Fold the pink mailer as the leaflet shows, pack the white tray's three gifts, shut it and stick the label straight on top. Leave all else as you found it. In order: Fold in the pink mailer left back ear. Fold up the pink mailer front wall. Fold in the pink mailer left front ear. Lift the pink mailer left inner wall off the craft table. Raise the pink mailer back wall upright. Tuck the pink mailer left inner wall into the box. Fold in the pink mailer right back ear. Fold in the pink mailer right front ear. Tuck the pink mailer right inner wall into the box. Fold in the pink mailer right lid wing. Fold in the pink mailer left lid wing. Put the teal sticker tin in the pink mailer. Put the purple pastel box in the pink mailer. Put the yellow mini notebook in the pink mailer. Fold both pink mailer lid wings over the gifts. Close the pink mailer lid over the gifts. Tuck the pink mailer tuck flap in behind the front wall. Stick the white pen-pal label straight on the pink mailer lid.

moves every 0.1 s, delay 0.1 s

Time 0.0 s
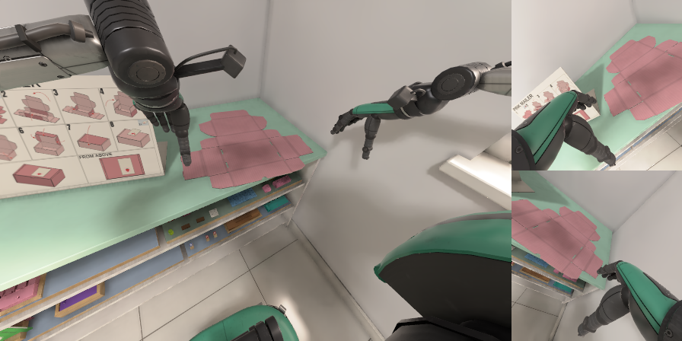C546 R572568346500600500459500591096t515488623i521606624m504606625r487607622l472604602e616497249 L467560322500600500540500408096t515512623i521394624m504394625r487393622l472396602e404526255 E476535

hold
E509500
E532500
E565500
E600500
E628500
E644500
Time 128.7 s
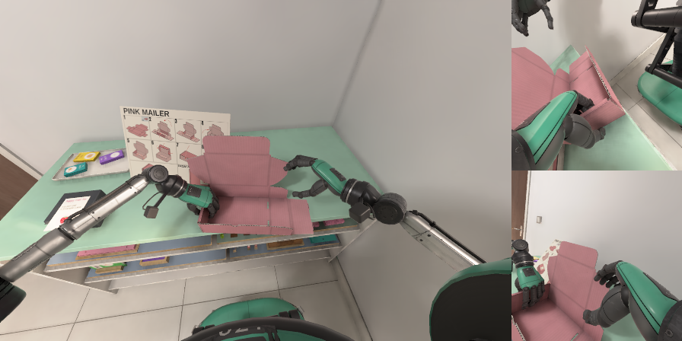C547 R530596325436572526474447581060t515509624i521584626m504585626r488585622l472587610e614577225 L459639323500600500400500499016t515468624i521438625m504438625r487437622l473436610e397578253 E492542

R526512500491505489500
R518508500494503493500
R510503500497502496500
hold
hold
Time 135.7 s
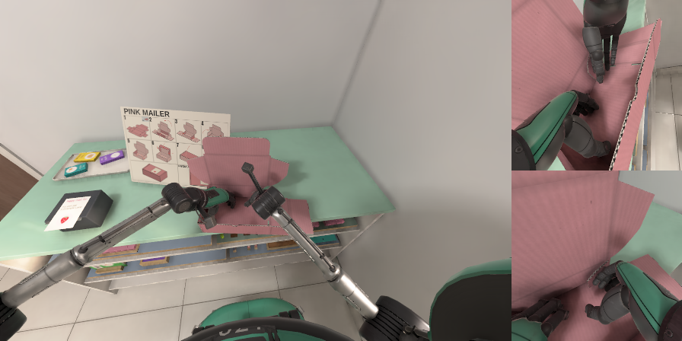C547 R499633334447582521569527568040t515519624i521574626m504575625r488575622l472577609e565606246 L473640326500600500433501426066t515493624i521413625m504413625r488410622l473410609e398583248 E492542

R500500501
Li500498500
Lm500498501
Ri501501499
R500500502
hold
R500500502
Ri500502501
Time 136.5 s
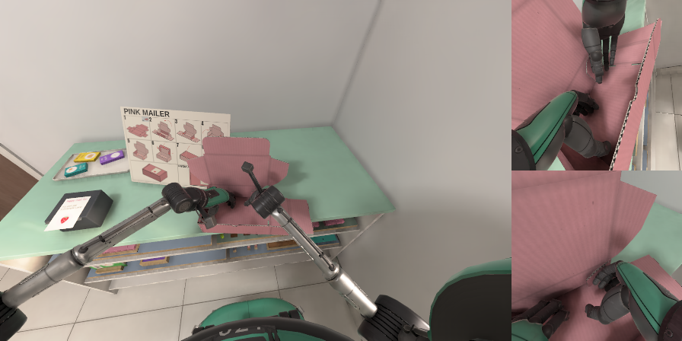C547 R499633334447582521569527568040t515519624i521574625m504575625r488575622l472577609e564606247 L473640326500600500433501426066t515494624i521412625m504413625r488410622l473410609e398583248 E492542

hold
hold
R516502487501495500500t500494500i500507500m500506500r500506500l500506500
R533503475503488499500t500488500i499514500m500511500r500512500l500511500
R544503475505483499500t500486500i499519499m500513500r500514500l500512499
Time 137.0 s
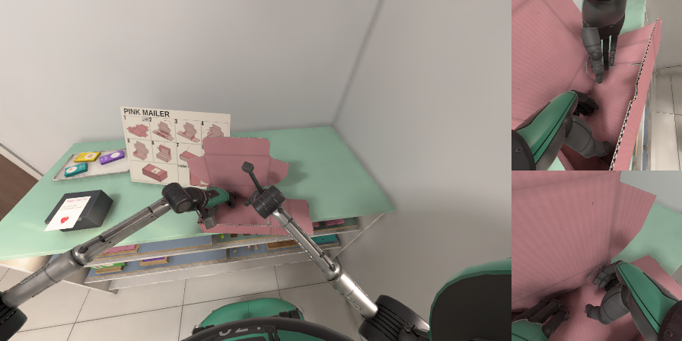C547 R501633333447582520567526569043t515518624i521577626m504576625r488576622l472579610e567606245 L474640326500600500433501426066t515494624i521412625m504413625r488410622l473410609e399583247 E492542

R543500486506479498500i500510500m500509500e565477483
R533498495507475495500i500501500l500503499e559472497
R521497500509471491500e550471508
R512497502510470490500e541470514
R510497502510469489500i500499500
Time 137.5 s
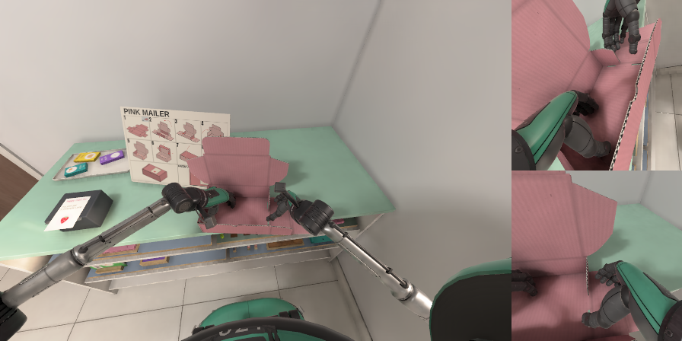C547 R518633325447584509537513592070t515504624i521590625m504589625r488590622l472591608e596595238 L473640326500600501433501426067t515494624i521412625m504413625r488410622l473410609e398583248 E492542

R510496502510469489500
R510496502510468489500
R510497502510468490500
R510497503511469490500
R510497502511469490500
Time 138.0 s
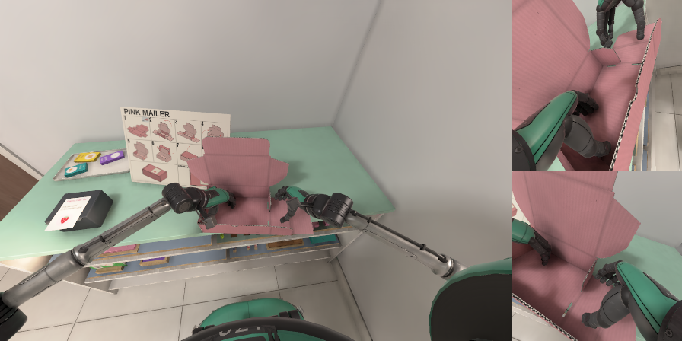C547 R524631325462592500484493598070t515504624i521590625m504589625r488590622l472591608e612579248 L473640326500600501433501426067t515494624i521412625m504413625r488410622l473410609e398583248 E492542

R510497501510469489500
R510497501510469489500
R509496501510469490500
R509497499511469492500
R508497494511470495500
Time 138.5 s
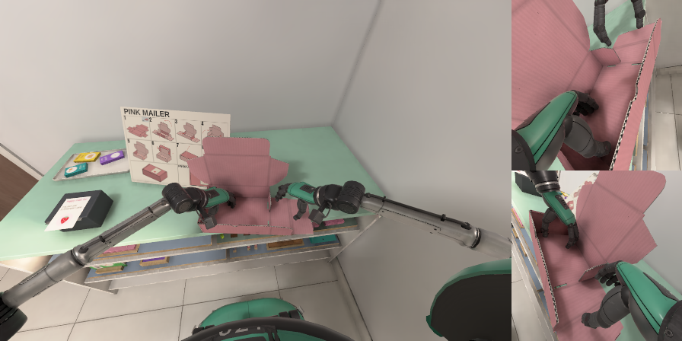C547 R529630325479598502434484573070t515504624i521590625m504589625r488590622l472591608e619563256 L473640326500600501433501426067t515494624i521412625m504413625r488410622l473410609e398583248 E492542

R505498487510475502500
R503498482508481508500
R502500479507484512500e506495485
R500500478506486515500e504507479
R498500476506487517500e501516474
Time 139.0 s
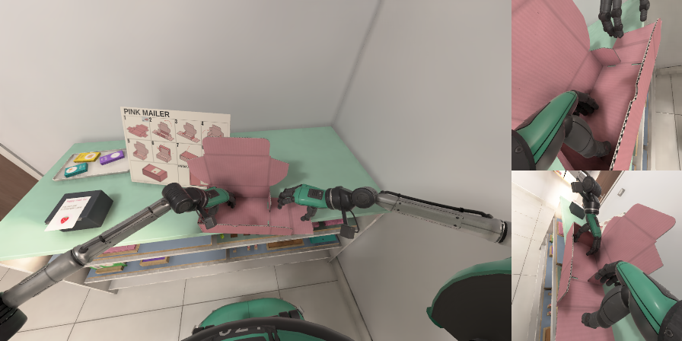C547 R532629319473596510412471538070t515504624i521590625m504589625r488590622l472591608e623555255 L473640326500600501433501426067t515494624i521412625m504413625r488410622l473410609e399583248 E492542

R497500476506488518500e498522472
R493501474507490522500e489539461
R488505472507492527500e476558450
R480507477505496522500e472553459
R472508486503498512500
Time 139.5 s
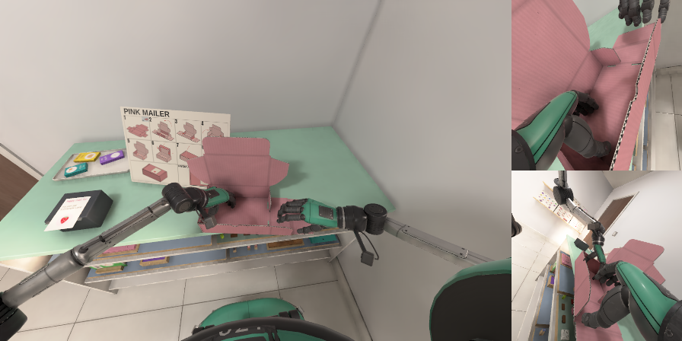C547 R529628306440579513423439517070t515504624i521590625m504589625r488590622l472591608e619570238 L473640326500600501433501426067t515494624i521412625m504413625r488410622l473410609e398583247 E492542

R477504501
R490502513
R500500519499499500500
R502500519499498500500
R500499517
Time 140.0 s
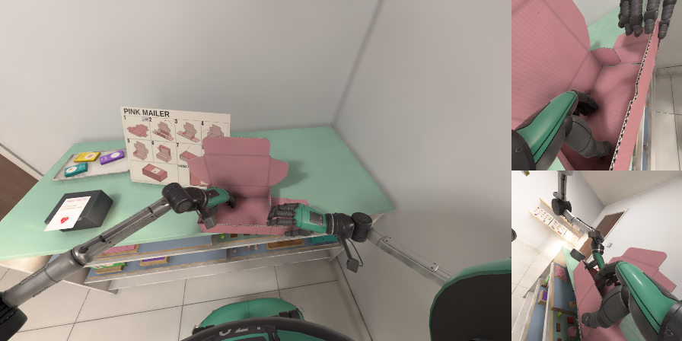C547 R521630307432572514430430514070t515504624i521590625m504589625r488590622l472591608e612581236 L473640326500600500433501426067t515494624i521411625m504413625r488410622l473410609e399583248 E492542

R498499516500499500500
R496499515500499500500t498500500
R494499515500498500500
R492499515t497500500e494504516
R490500515500498499500
